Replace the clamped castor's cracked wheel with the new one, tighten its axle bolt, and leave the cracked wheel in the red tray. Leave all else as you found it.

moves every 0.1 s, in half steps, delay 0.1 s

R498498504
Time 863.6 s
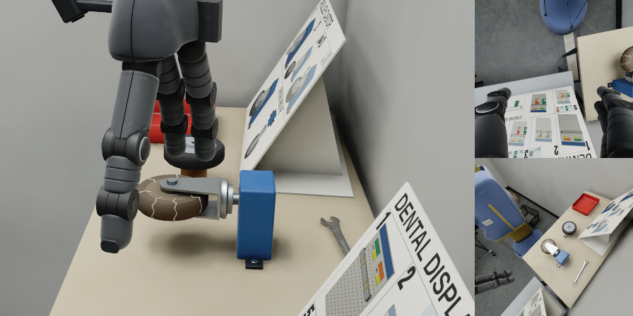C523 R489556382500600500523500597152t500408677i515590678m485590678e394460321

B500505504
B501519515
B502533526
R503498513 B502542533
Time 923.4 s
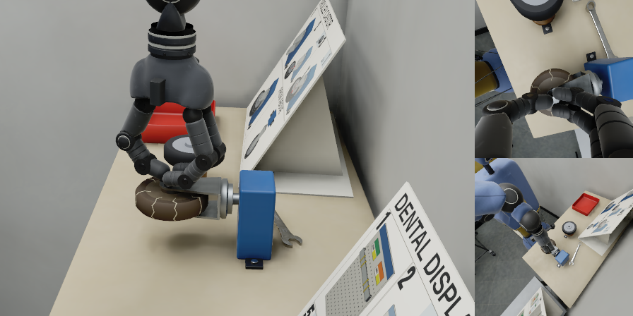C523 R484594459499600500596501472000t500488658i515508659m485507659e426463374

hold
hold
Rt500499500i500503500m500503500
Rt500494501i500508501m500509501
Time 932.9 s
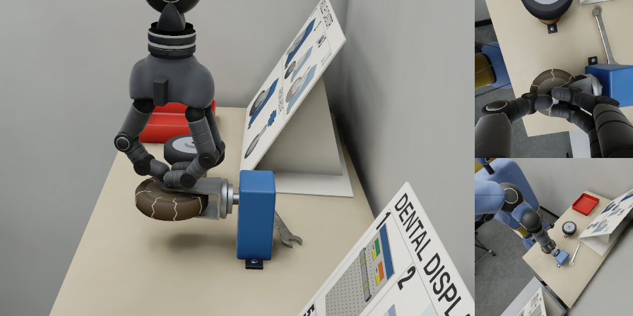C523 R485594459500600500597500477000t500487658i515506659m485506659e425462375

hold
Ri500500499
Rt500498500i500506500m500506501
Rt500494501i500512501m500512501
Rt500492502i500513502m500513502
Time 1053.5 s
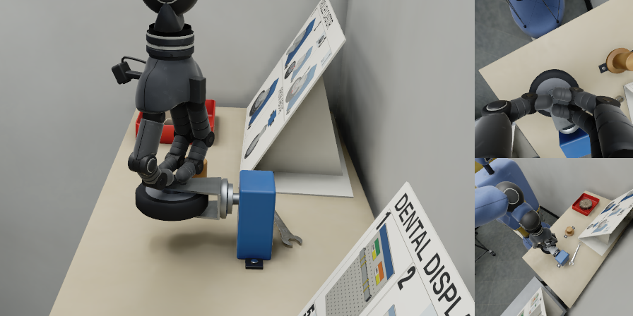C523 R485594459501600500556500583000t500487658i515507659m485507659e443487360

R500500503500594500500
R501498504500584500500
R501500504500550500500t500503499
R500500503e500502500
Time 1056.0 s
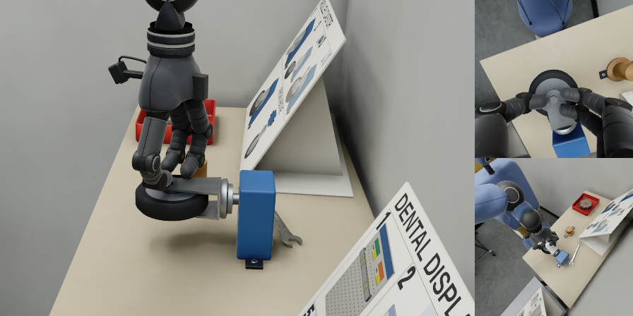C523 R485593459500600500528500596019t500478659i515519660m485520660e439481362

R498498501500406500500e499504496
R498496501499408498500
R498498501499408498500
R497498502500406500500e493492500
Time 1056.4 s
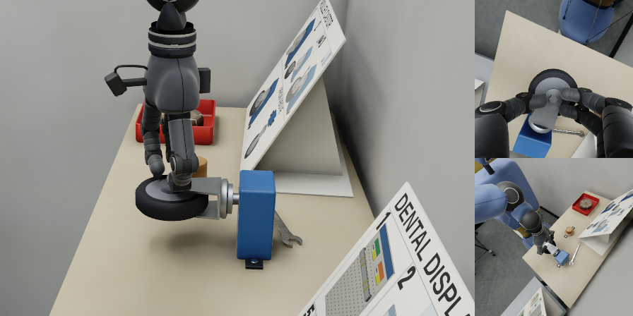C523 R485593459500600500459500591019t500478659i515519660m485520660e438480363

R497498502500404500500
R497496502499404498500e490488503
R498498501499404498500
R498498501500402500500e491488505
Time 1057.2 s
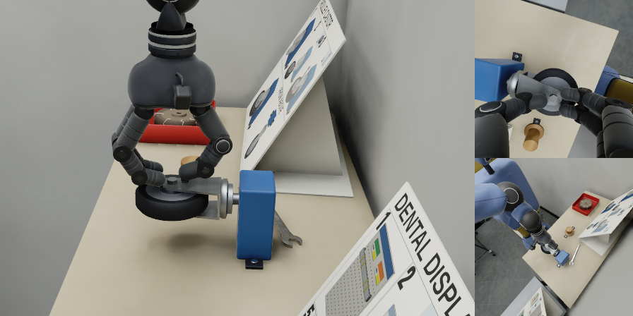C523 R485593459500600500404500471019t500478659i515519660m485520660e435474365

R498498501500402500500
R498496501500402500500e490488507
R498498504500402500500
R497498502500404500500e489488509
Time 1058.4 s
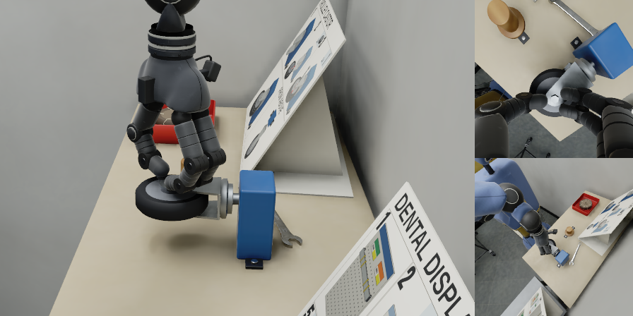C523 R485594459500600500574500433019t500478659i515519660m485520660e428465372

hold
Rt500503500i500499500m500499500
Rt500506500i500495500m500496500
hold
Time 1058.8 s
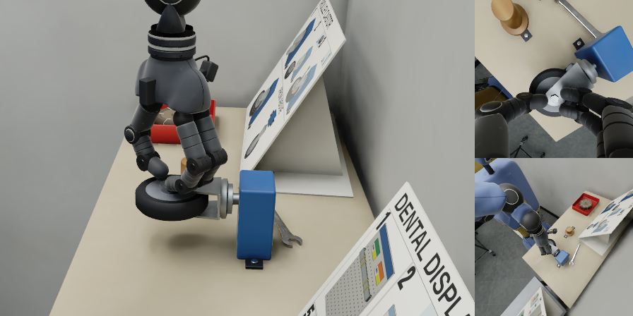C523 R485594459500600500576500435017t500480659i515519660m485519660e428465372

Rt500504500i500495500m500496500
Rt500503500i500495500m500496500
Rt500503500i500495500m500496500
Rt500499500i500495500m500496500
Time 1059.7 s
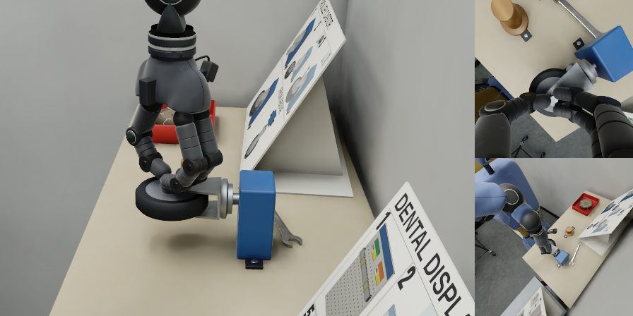C523 R485594459500600500576500435002t500484659i515507660m485508660e428465372

Rt500505498i500497498e511512491
R498498504499506498500t500503499i500498499
R498498501500516500500t500501500
R498498501500530500500
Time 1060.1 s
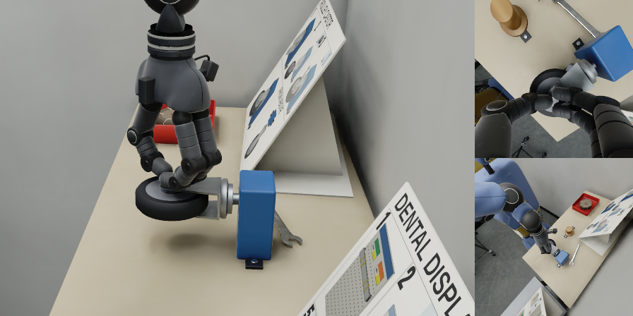C523 R485594459500600500574500433000t500487658i515506659m485508659e429466371

R498498501500544500500t500502499
R498498501500562500500i500499500
R500500500500582500500m500499500
R500500500500592500500t500503499e513518490
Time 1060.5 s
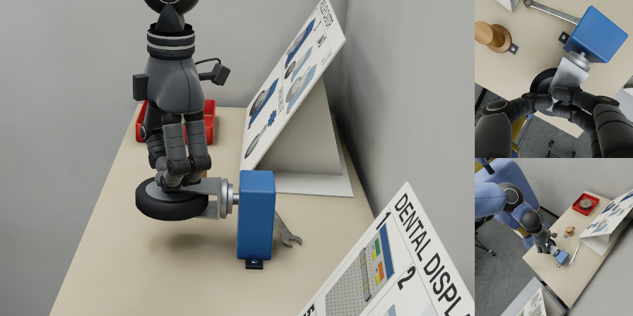C523 R485594459500600500542500409000t500487658i515505659m485508659e430468369

R500498500500596500500
R498498501500596500500e511516489
R497500500500596500500t500503498
R497500500498596501500e514518489
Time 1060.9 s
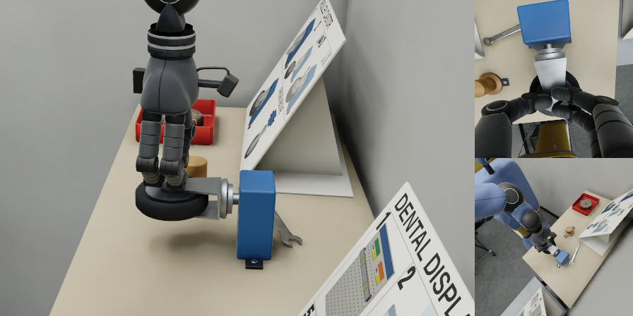C523 R485594460501600500474501403000t500486659i515505659m485507659e432472367

R499500498500596503500
R497500500500596500500e511516489
R497500500500596500500
R496498501500594500500e510516490
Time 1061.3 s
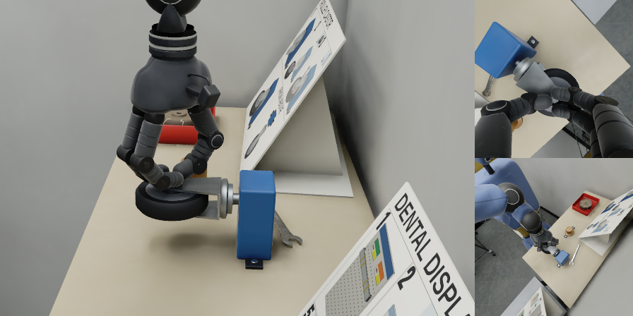C523 R485594459501600500417501445000t500486658i515504659m485507659e435475365

R496498501500596500500
R496498501500596500500e510516490
R496500501501594502500
R494498502501596502500e511516491
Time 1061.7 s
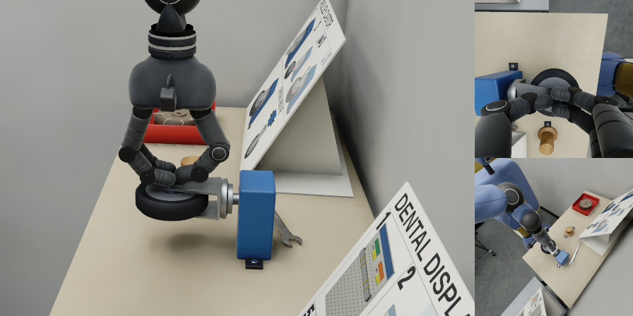C523 R485594459501600500401501513000t500486658i515504659m485507659e437478363

R494498502500596500500
R495498504498594501500t500503499e511516494
R495500504500594500500t500504498
R495500504500594500500e510516493
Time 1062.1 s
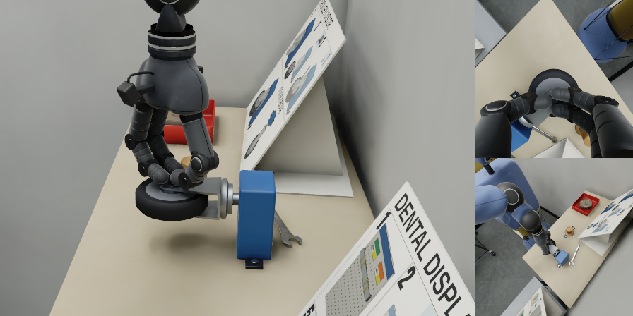C523 R485594459501600500433500575000t500486658i515504659m485507659e439481362

R497500502501594502500
R496498505501596502500e511514494
R498498504500598500500
R498498504500594500500e512516496
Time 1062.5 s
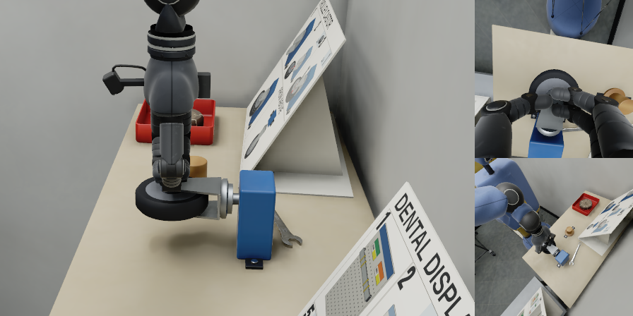C523 R485594459501600500498500600000t500486658i515504659m485507659e441484361

R498498504500596500500t500504499i500499500m500499500
R498498504500594500500t500504499e509514495
R499498506500596500500
R498498507500596500500e509514495
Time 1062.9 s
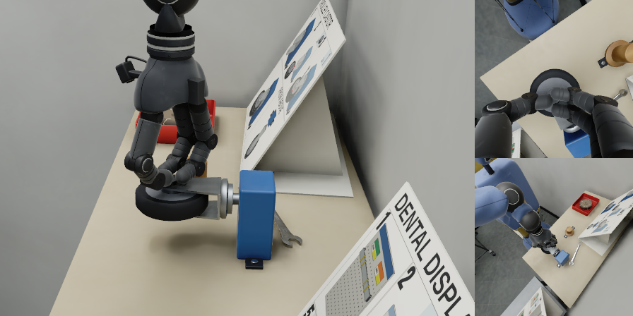C523 R485594459501600500564500577000t500487658i515504659m485507659e442486360

R499500506500586500500
R499498506500552500500
R501498504
hold
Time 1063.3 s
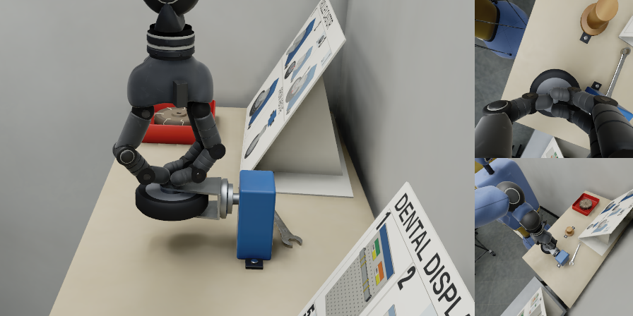C523 R484594459500600499593500537000t500487658i515504659m485506659e444488360

R501498504500500500500
hold
Rt500503498
Rt500500499i500504501m500504501
Rt500495500i500511501m500510501
Rt500492500i500515501m500512501
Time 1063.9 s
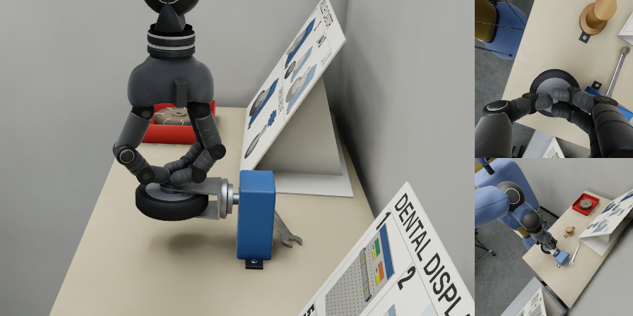C523 R485594459500600500593500536000t500487658i515504659m485507659e444488360

Rt500492501i500512501m500510501
Rt500495500
Rt500499500i500503500
hold
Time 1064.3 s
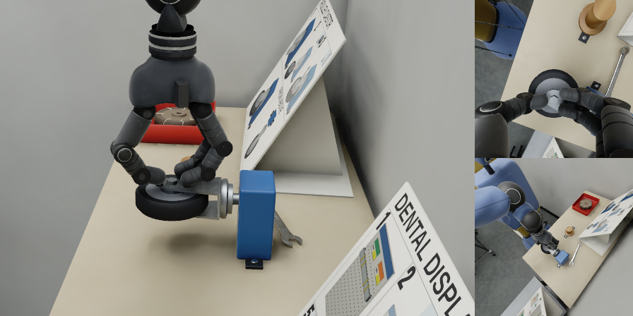C523 R485594459500600500593500537018t500479659i515518660m485519660e444488360

R498496501e495496496
R498488501e487486500
R497478502e481478502
R498474504e480474503
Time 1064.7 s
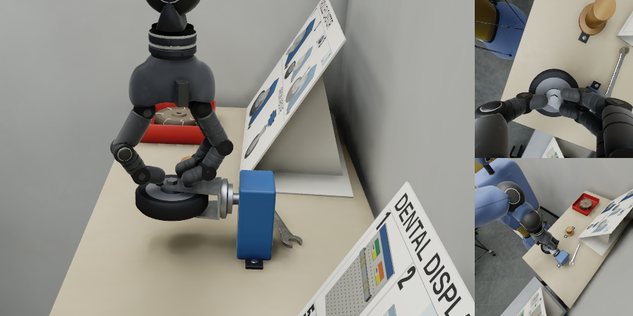C523 R485593459500600500593500537018t500479659i515520660m485520660e443487360

R500474503e478474504
R498484501e487486500
R498492501
hold
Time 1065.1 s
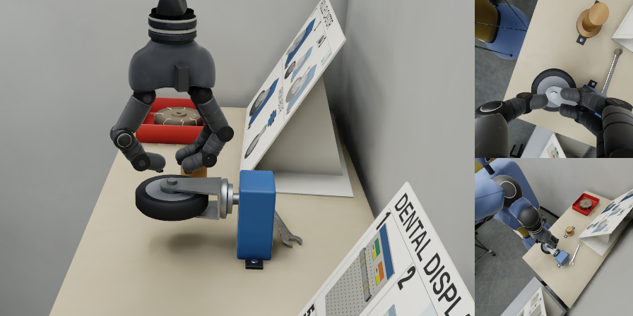C523 R485589459500600500593500537018t500479659i515520660m485520660e439481362

hold
hold
hold
hold
R506494508500486500500t500497500i500503500m500503500
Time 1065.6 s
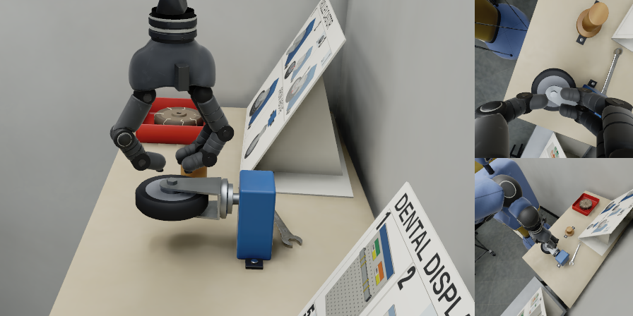C523 R485589459500600500593500537018t500479659i515520660m485520660e439481362

R517490515502468499500
R528482524500446497500e505488524
R537476532500426497500e505480536
R545478539502416499500e509480544
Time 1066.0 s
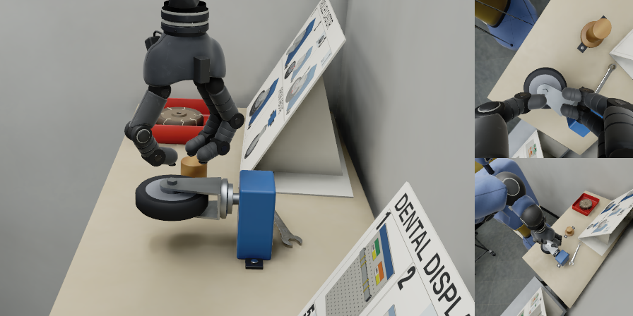C523 R490586463501600500578499563024t500476659i515522660m485522660e440480365

R549484541502410499500e513484546
R549490538500410497500e515486546
R549494541503410498500e517488548
R546498540502410499500e516490551
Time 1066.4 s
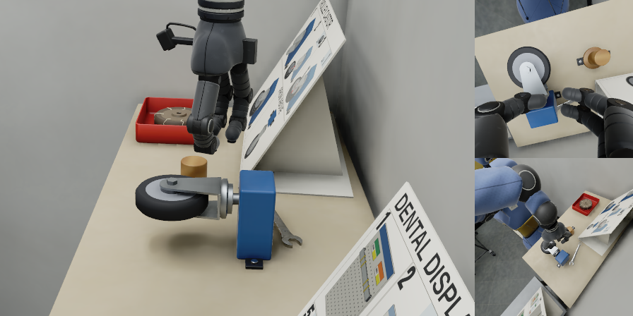C523 R501584471500600502522498598024t500476659i515522660m485523660e442475376

R548502539502408499500e517492555
R542516536502408499500e519496551
R536530530503406498500e521500547
R528546524504406499500e523504543
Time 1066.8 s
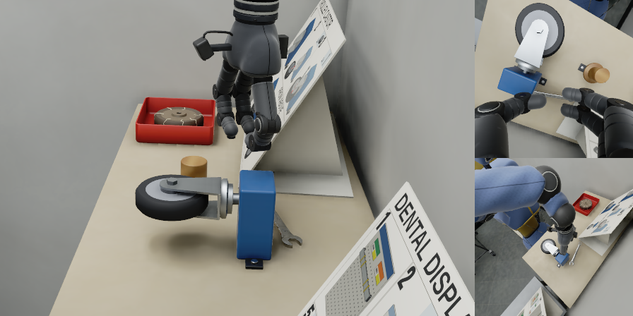C523 R511586479498600503455497589024t500476659i515522660m485523660e446472388

R523554520503406500500e524508545
R520560520502404499500e525510549
R520560520502406499500e523508553
R519558518502408499500e523508556
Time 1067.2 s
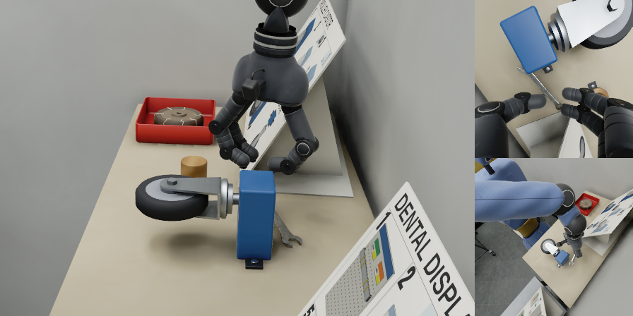C523 R516599483495600502408495538024t500476659i515522660m485523660e450473399

R518556517502412499500e532524541
R514544515502432499500e539540515
R510530510500454500500e538542501
R504514505500474500500e526528498
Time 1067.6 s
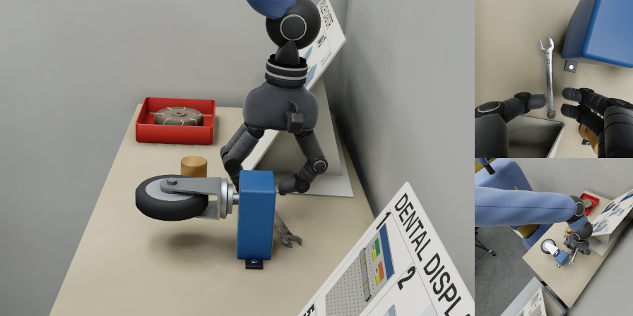C523 R520610486494600499402494481024t500476659i515522660m485523660e456477408

Re512514499
hold
hold
hold
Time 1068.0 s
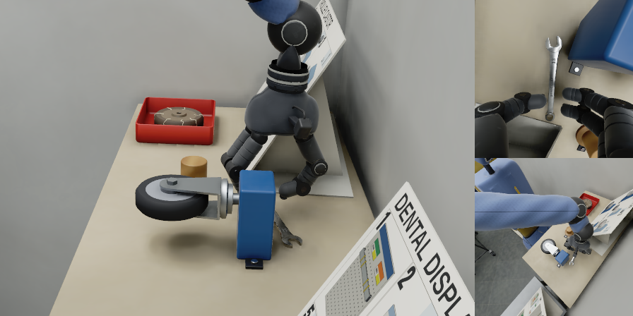C523 R521611486494600499404494473024t500476659i515522660m485523660e459480408

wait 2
R500508503499498498500e513516497
R500518503e522528493
R501526502e527538489
R501526502e525534493
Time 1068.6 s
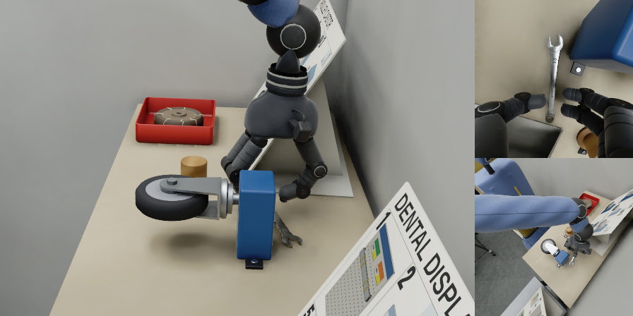C523 R521613487494600498404494473024t500476659i515522660m485523660e461483407

R500520503
R498510504
R497504502
hold
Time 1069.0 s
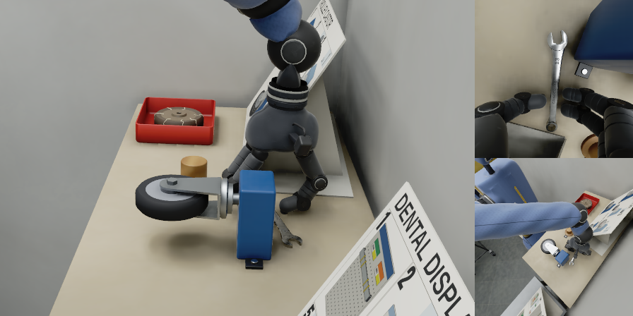C523 R522618487494600498404494473024t500476658i515522660m485523660e464487406

hold
Rt500506501i500495500m500495500
hold
Ri500495500m500495500
Rt500503500i500495500m500495500
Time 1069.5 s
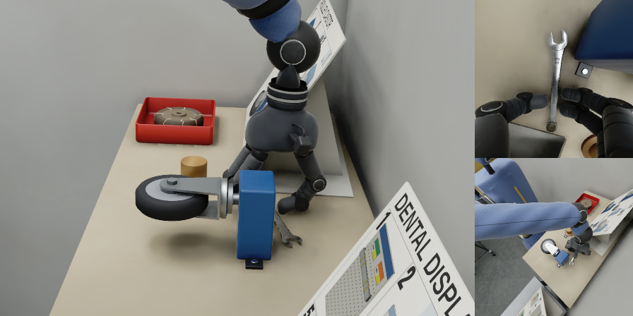C523 R522618487495600498404494473016t500481658i515519660m485519660e464487406

Rt500502500i500495500m500495500
Rt500502500i500495500m500495500
Rt500503501i500498500m500495500
Rt500498501i500501500m500498500
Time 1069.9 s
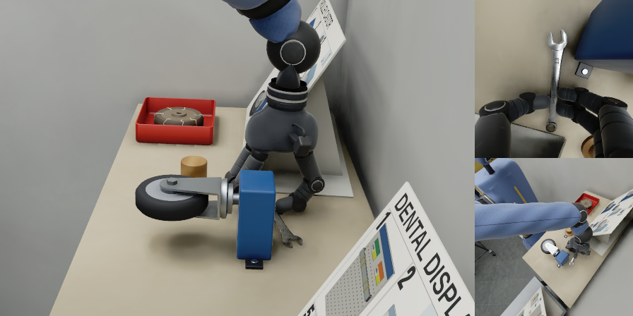C523 R521618487494600498404494473008t500484658i515514660m485514661e464487406

Rt500501499i500498499m500498499
Ri500497498m500498498
Rt500503499i500496499m500497498
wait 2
R498496501
R498490501
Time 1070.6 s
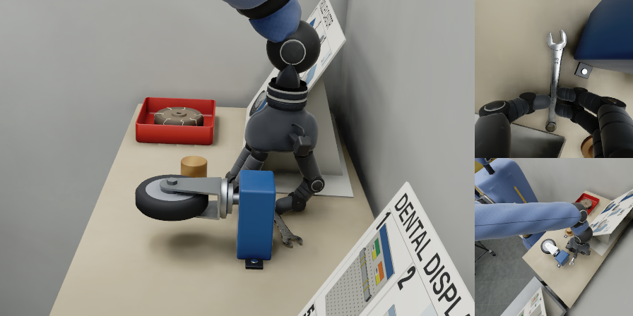C523 R521618487494600498404494473007t500484658i515513660m485512660e464487406

R498472501500496500500
R498450501499492498500
R497424502499486498500
R497404502500480500500t500504498m500497499
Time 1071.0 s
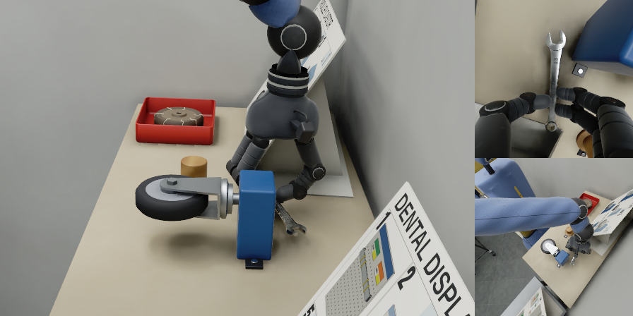C523 R522613487495600498405494470006t500484659i515513660m485512660e462484406

R496394501500476500500e453444518
R492396499498476501500t500505497i500496498e449440522
R470412498498474501500t500504498i500497499
R448438495498474501500
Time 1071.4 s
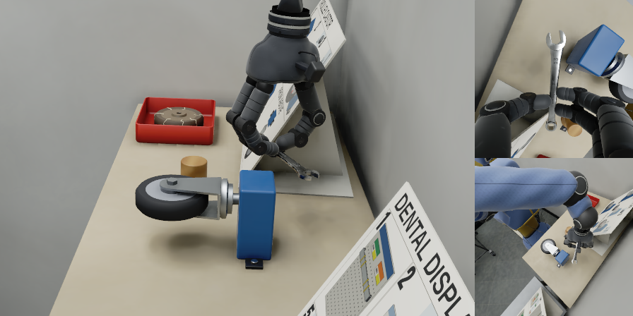C523 R520589486495600497412494453006t500484659i515513660m485512660e451472408

R420466488499474498500
R399486484500476500500t500505497i500496498
R390494481498476501500e457478450
R388498483498474501500i500495497m500496498e456478456
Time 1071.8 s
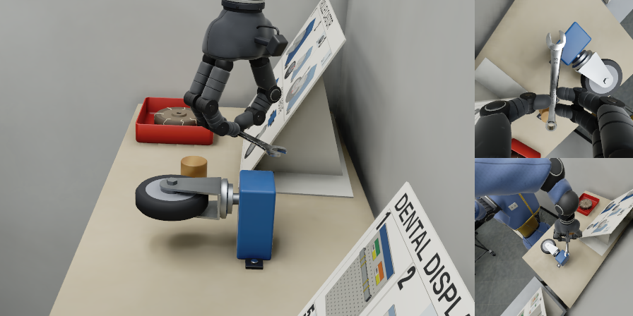C523 R502584483497600496422495437006t500484659i515513661m485512660e441464401

R385498482498474501500e456482453
R387498478500476503500t500507496i500494497m500495498e460486448
R391504473500474503500t500506497i500495498m500496499e461490446
R395510472500474503500t500504498i500497499m500497499e464494447
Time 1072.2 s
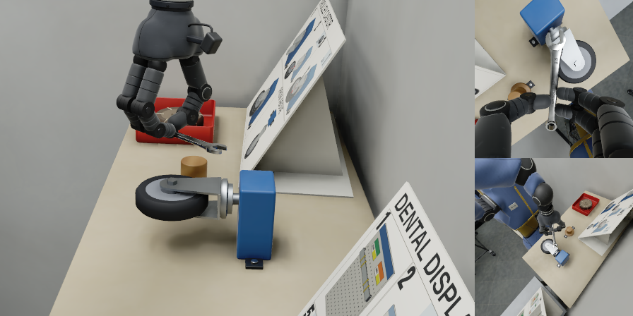C523 R479584478498600495436495423005t500484659i515512660m485512660e430459390

R402522474500476503500e473502452
R415530477500480503500e486506463
R435530484500484503500t500505497i500496498e495508474
R460520493500490503500
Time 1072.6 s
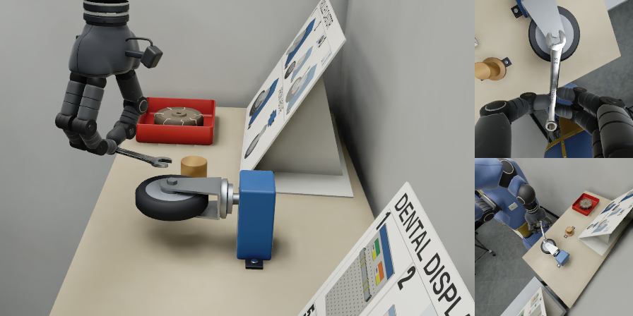C523 R459589472499600494450494414005t500484659i515512661m485512661e424458381

R479510499t500506496i500495497m500496498
R493502500500498500500
hold
Rt500507495i500494497m500495497
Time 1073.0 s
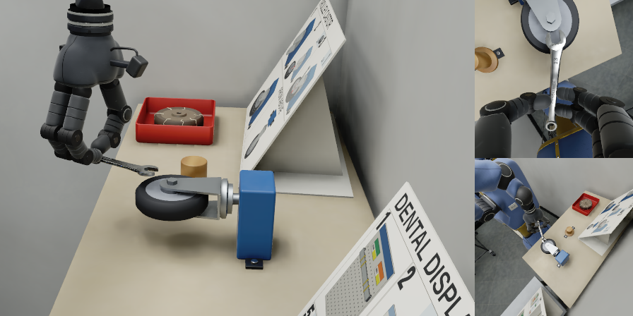C523 R456591472498600494453494412005t500484659i515512661m485512661e423459379

hold
hold
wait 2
R500502500500502500500t500508495i500493496m500494497
R506508498502504499500
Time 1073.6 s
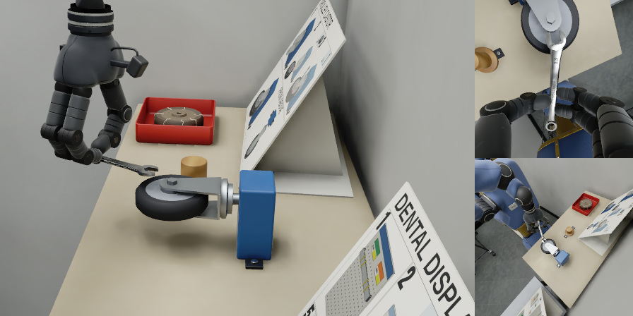C523 R456591472498600494453494412005t500484659i515512661m485512661e423459379

R510510497
R512508499
R510506500502500499500
R507506500
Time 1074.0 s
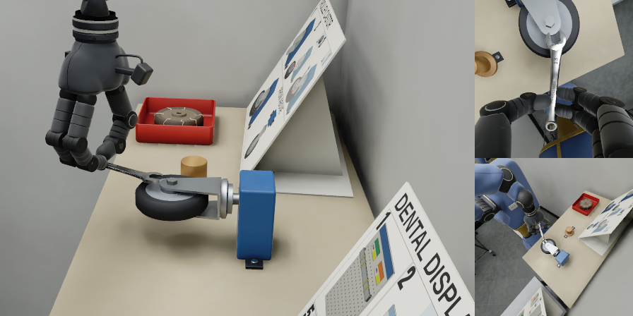C523 R458594471498600495452495413005t500484659i515512660m485512661e425461378

R507502500
R510498500
R513498500
R516498498
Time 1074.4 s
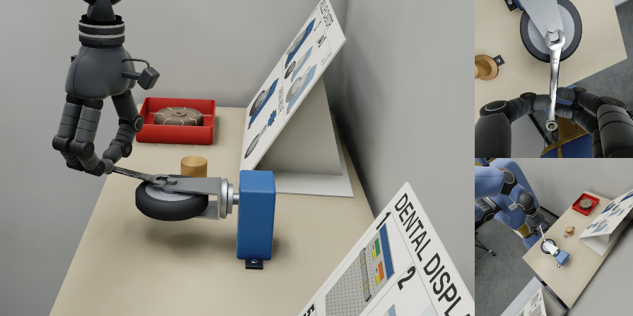C523 R460595470499600496452496412005t500485659i515512660m485512661e427462378

R513498497
R507498500
hold
hold
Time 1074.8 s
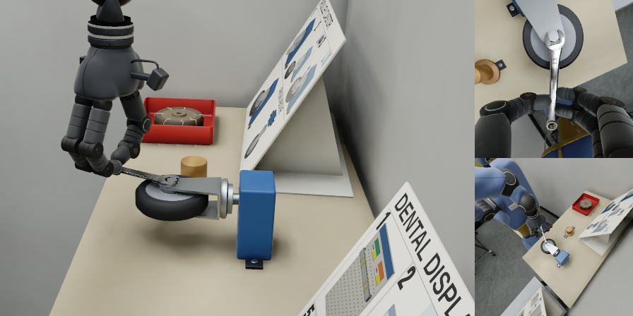C523 R463595470499600496452496412005t500484659i515512660m485512661e427462378

R498498501
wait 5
R500498507498508501500e503498510
R504498512498516501500
R505498516498518501500
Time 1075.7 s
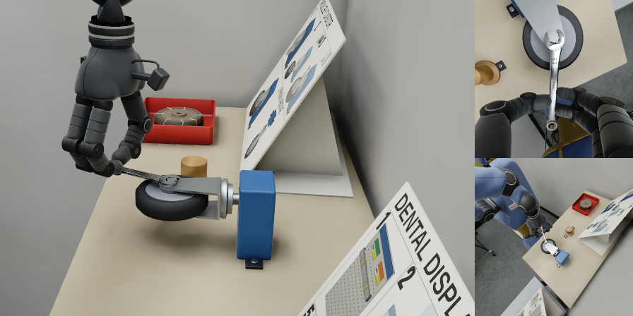C523 R463595470499600496450496413005t500484659i515512660m485512661e427462379

R507498515498518501500
R505498514497516502500
R505498514497518502500i500494498
R508498514498518501500
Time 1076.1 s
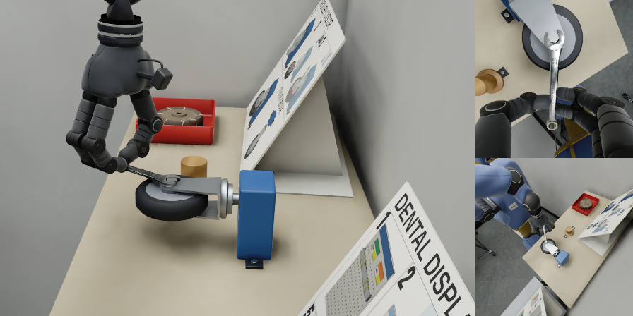C523 R465595473497600494440493421005t500485659i515512660m485512661e430462383

R509496515498518501500
R509496515498518501500
R511498514498518501500e511502511
R511498514498518501500
